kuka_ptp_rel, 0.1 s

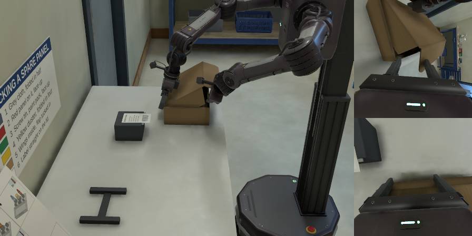R joints 84 -8 -115 44 -59 -3 -33, 638 28 873, 31 -1 -95, -2 -100 0, 110. L joints 89 72 -122 119 -15 15 -58, 424 115 955, 21 -79 -58, -28 -62 73, 62. Torso joints 781. Base. Camera 514 1660 1714, 3 -87 -50, -100 -3 0

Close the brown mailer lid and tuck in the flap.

R: GRIP(110.0)
L: PTP_REL {A1 -0.77, A2 0.60, A3 -0.24, A4 1.25, A5 1.68, A6 -3.61, A7 -2.67}
L: GRIP(62.1)
